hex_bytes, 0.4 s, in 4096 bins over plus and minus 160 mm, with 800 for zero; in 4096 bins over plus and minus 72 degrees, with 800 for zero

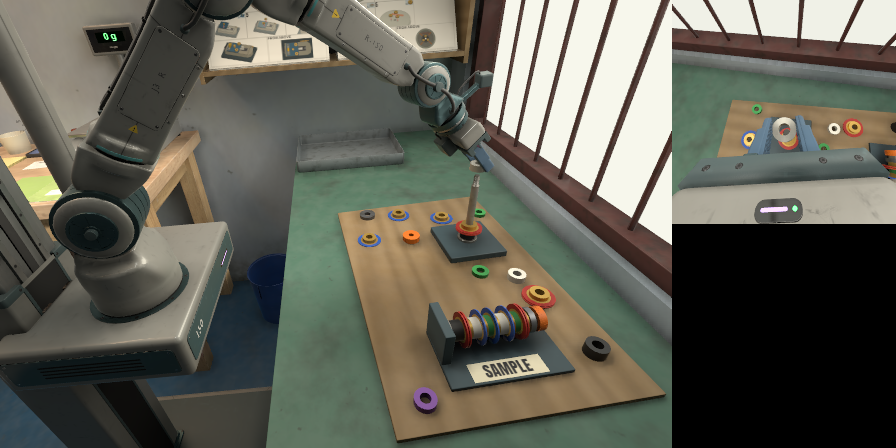R 280 302 681, 62 76 20, 30 0 -95, 32. Base. Camera 521, -4 54 84, 100 7 0

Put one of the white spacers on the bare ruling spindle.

7778118B0800800800CC7800800800
